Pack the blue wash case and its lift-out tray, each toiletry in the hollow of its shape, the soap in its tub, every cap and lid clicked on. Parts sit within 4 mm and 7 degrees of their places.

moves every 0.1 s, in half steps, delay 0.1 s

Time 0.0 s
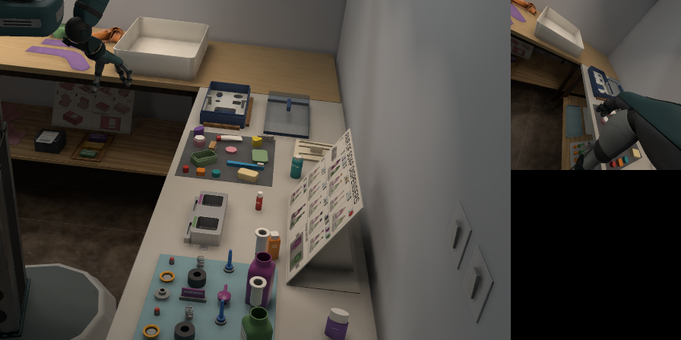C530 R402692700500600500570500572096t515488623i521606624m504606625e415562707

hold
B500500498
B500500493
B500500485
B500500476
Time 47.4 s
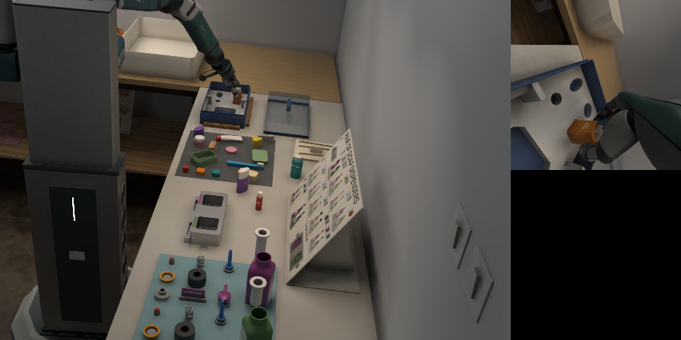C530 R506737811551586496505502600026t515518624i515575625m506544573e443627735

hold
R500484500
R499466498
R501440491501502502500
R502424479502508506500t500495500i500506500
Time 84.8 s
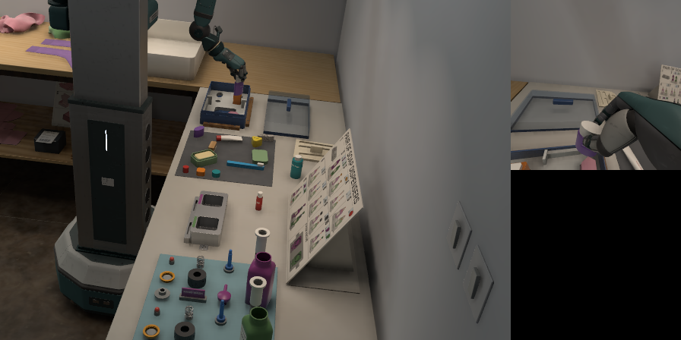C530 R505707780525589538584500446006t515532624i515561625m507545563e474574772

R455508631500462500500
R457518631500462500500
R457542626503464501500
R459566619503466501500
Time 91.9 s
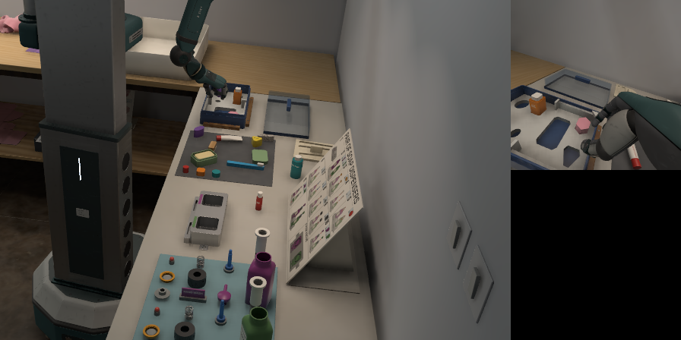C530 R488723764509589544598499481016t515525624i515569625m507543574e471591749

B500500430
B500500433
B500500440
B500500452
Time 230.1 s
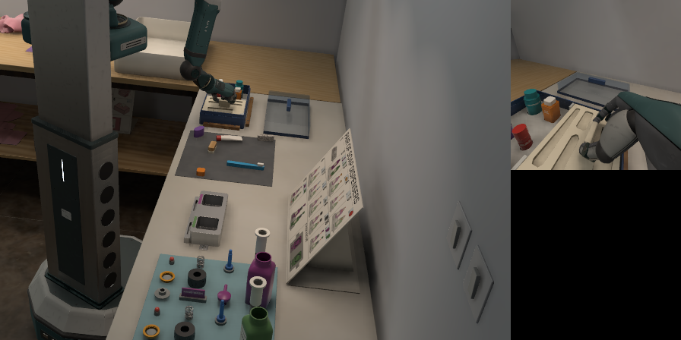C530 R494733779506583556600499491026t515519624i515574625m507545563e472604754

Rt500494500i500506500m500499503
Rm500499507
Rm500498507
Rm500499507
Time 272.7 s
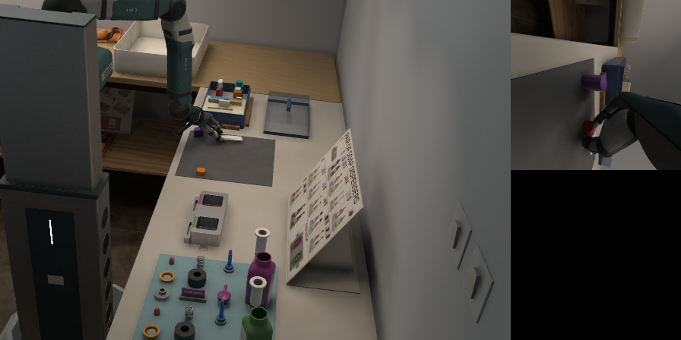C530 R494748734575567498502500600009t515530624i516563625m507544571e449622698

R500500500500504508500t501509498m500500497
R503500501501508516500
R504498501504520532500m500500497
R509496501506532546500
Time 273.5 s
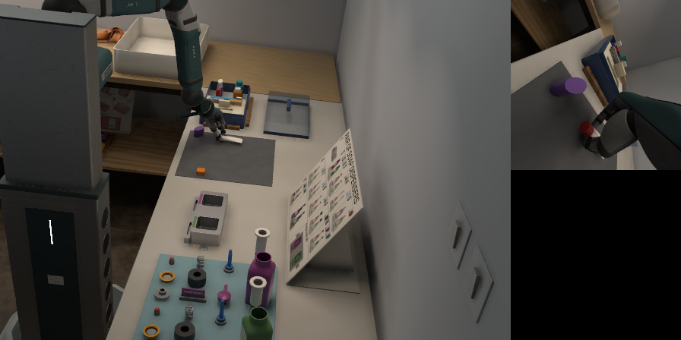C530 R495748734539591487533500594009t514530624i515563625m507544564e450614696

R502500499506516513500
R500500500499498498500
R496498501493480483500
R494492500490468474500
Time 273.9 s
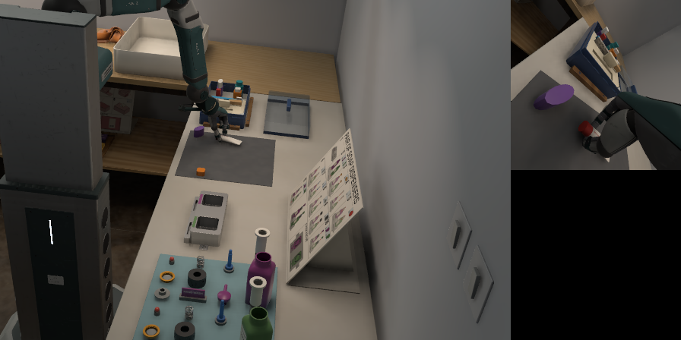C530 R495748734527595487545500589009t515530624i515563625m507545562e451612695

R496472499492476480500
R498452501497490490500
R500450500499496496500
R500460500
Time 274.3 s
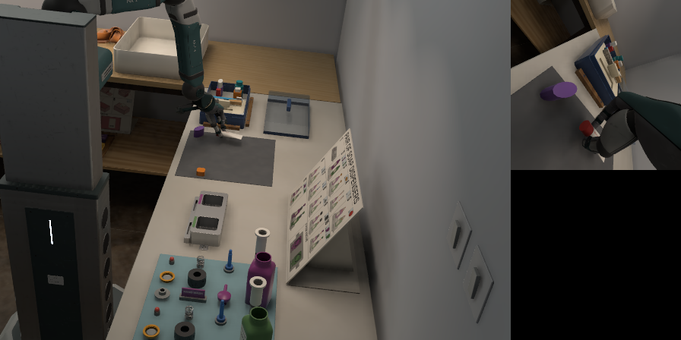C530 R494742734541590487530500595009t515530624i515563625m507545562e450608696

R500478500
R500492500
R502498499
hold
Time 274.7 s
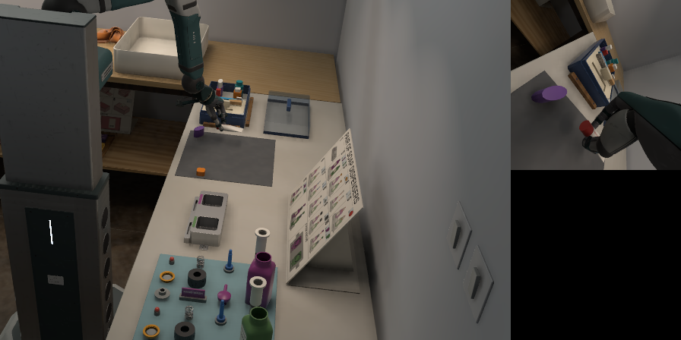C530 R494736734542590487530500595009t515530624i515563625m507545562e449603695

hold
hold
R498484513501500502500t501513497i502488497
R492466530501498502500t501513496i502487496
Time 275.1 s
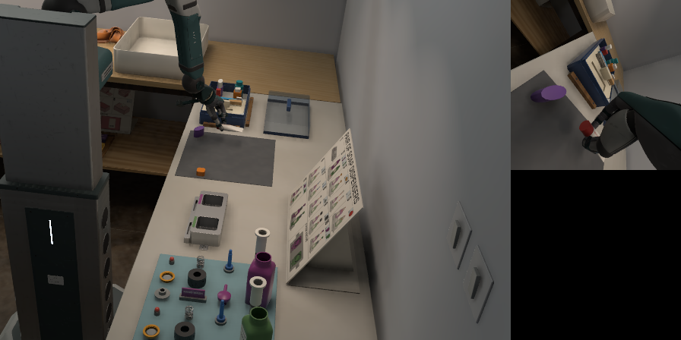C530 R494736734542590487530500595009t515530624i515563625m507545562e449603695

R484452564503494503500t501513496
R476448598506492506500
R472464618505492509500
R470486620505492509500
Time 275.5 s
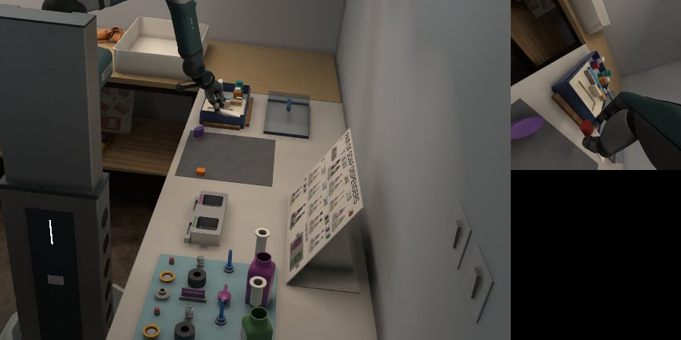C530 R491726750539592491526498597008t515530624i515563625m507545562e444596699

R470510608504494507500
R475522587506496505500
R483526553503498503500
R489524526503498501500
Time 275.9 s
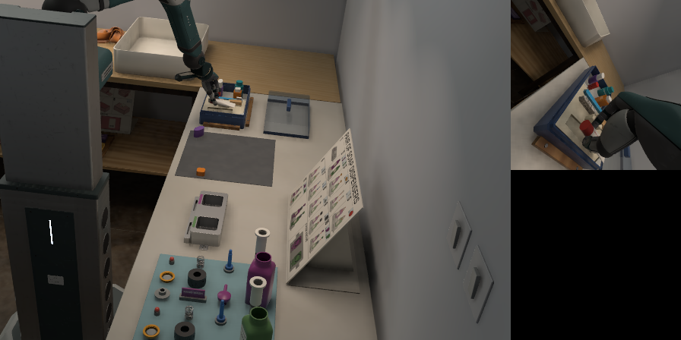C530 R485729770534594495522497598008t515530624i515563625m507545562e438603706

R494514508
hold
hold
hold
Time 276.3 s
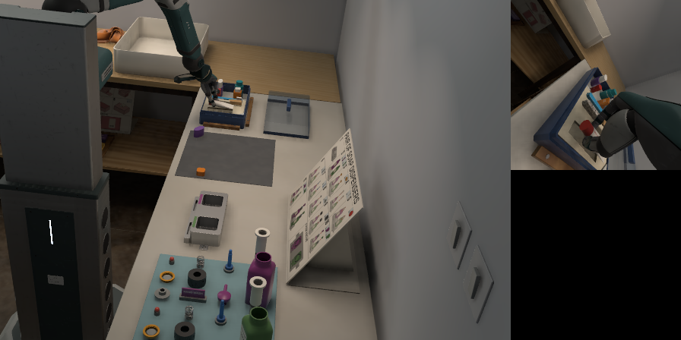C530 R485731772534594496521496598008t515530624i515563625m507545562e437607707

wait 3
R500500500498498501500
R500502500494496500500
R499504498492496500500
R500506500
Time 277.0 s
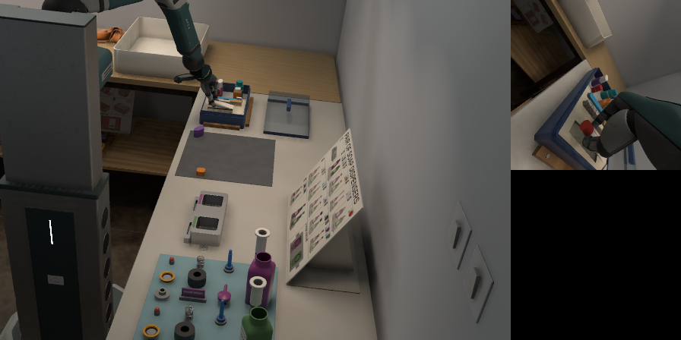C530 R484731772534594495520498598008t515530624i515563625m507545562e437607707

R500508500
R500510500
R500510500500500500500
R500510500
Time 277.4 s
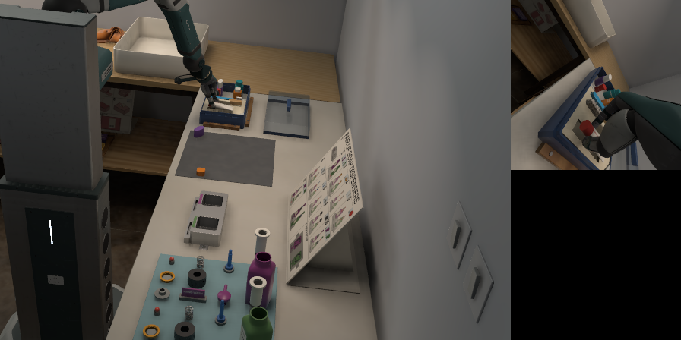C530 R484733772534594493519500598008t515530624i515563625m507545562e437609708

R500510500
R500510500
hold
R497504499
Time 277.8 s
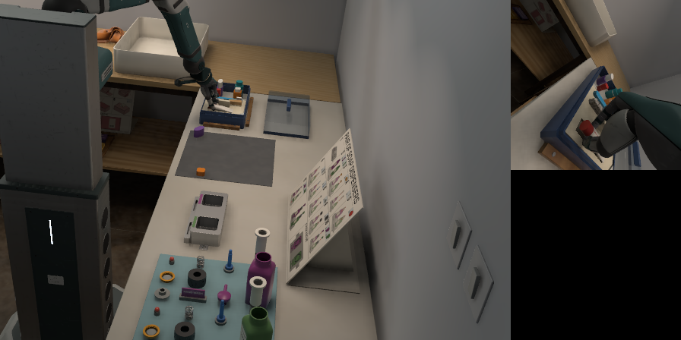C530 R485735772534594493519500598008t515530624i515562625m507545562e437611708

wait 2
R499502498
R500500500t500510497i501490497
Rt500503499i500497499
Rt500499500i500501500
Rt500497500i500503500
Rt500495500i500505500
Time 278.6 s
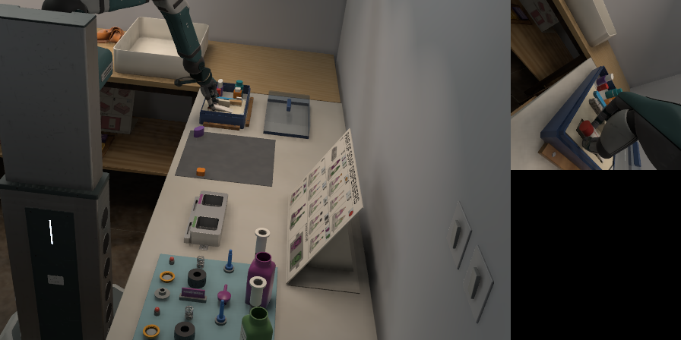C530 R484735772534594493519500598011t515529624i515564625m507545562e437611708

R500500500
Rt500498500i500504500
hold
hold
hold
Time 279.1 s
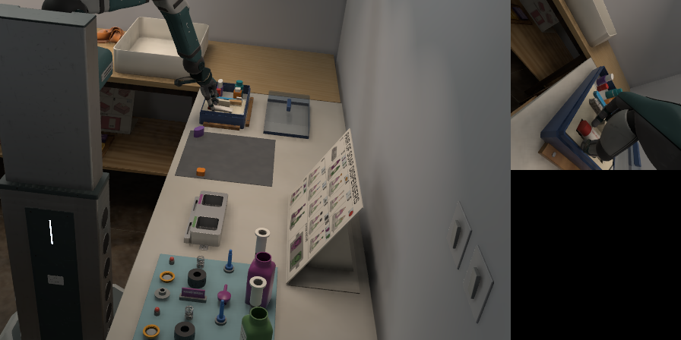C530 R484735772534594493519500598017t515525624i515568625m507545562e437611708

R500484500
R499466498
R500444485501504502500m500499504
R500432466504512505500t500494500i500506500m500499506
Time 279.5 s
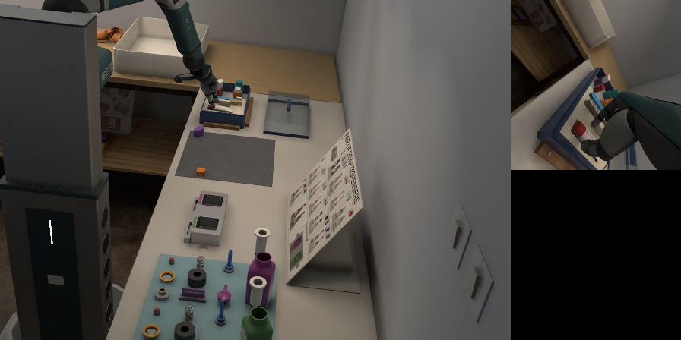C530 R484730772534594493519500598017t515525624i515569625m507545562e437607707

R501444430508524512500
R501470395512536517500i500505500m499500506
R499488375514544519500m499500506
R498496366515548521500i500501500
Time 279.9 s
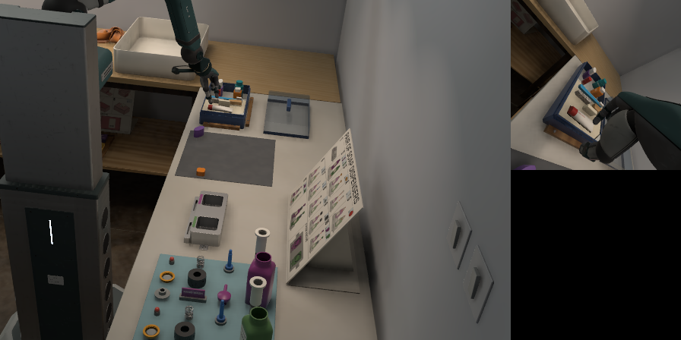C530 R484721755524597494539496592025t515519624i515574625m506544570e438592702

R499500362515550521500t500499500m500500503
R501502361516552518500
R501502361518554517500
R501502361518554517500
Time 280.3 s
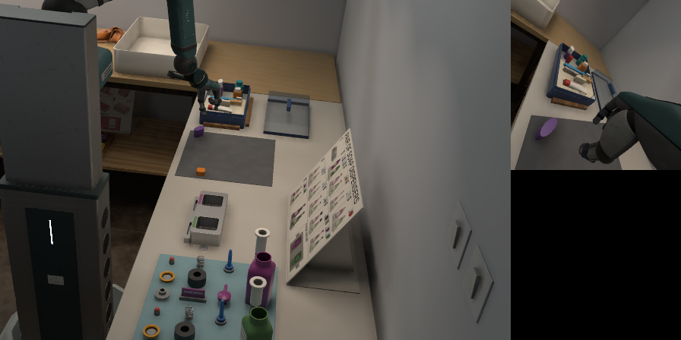C530 R482720727509600501570493571026t515519624i515575625m506543574e445584692

R499502360517556516500
R498504358519560515500
R499514360521562514500
R497530363521560512500
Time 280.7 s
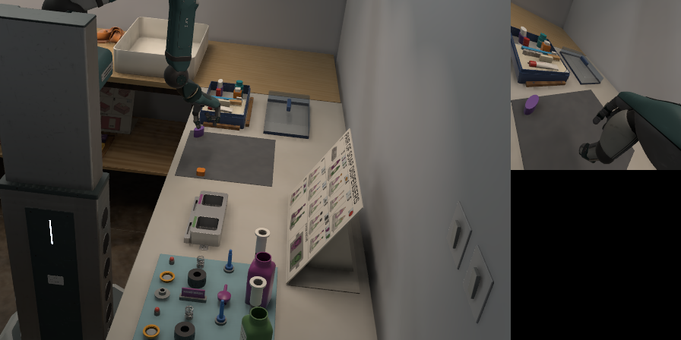C530 R481721699500599514594495534026t515518624i515575625m506543574e453582679

R497556375518556509500
R497578394515548508500
R498580425509534503500
R498570454504520501500
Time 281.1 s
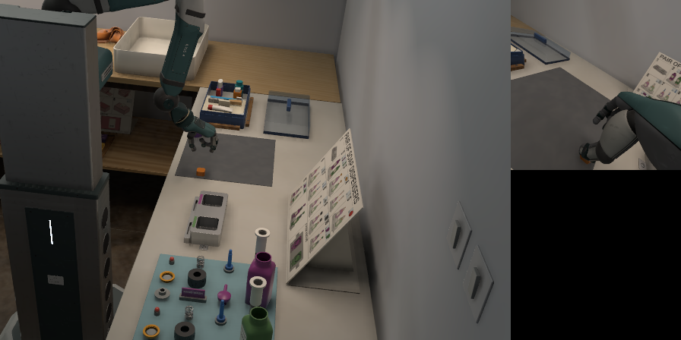C530 R480733676501596527600500497026t515518624i515575625m506543574e465594665

R500546479
R501526491500504500500
hold
hold
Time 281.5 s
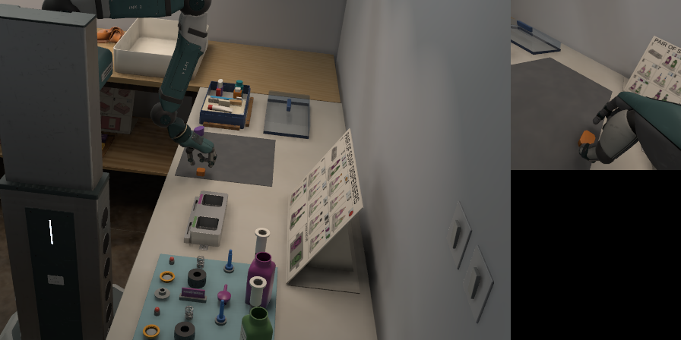C530 R480742672502596529600500490026t515518624i515575625m506543574e468606662

R499500498
hold
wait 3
R498510501
R496520501t500505500i500496500
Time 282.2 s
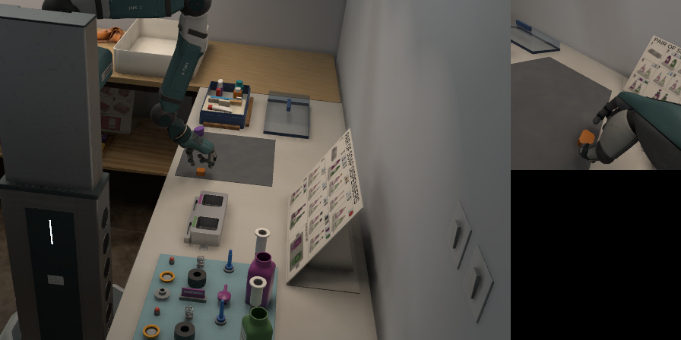C530 R480742672502596529600500490026t515518624i515575625m506543574e469606661

R498526501
R500526500i500496500
R500518500t500504500i500496500
R500506500t500503500i500496500
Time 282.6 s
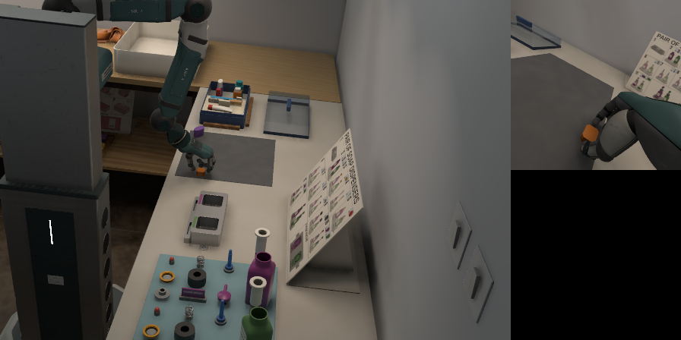C530 R480747672502596529600500491020t515523624i515572625m506543574e469612661

Rt500503500i500496500
Rt500504500i500496500
Ri500496500
Rt500504500i500495500
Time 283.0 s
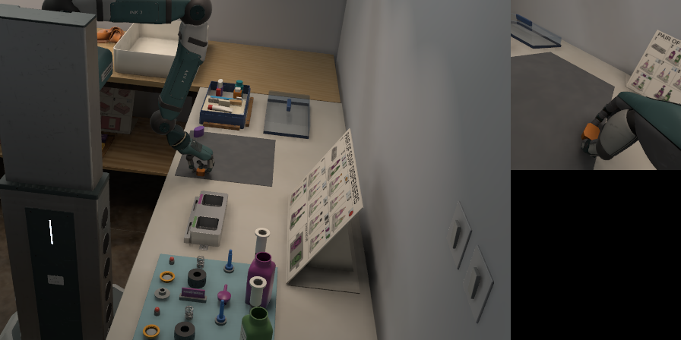C530 R480748672502596529600500491015t515526624i515568625m506543574e469612661

Rt500501500i500498500
Rt501505499i501495499m500500498
Rt501509497i501492497m500500497
Rm500500497
Rt501510498i501490498m500500497
R500502500506506498500t500509498m500500497
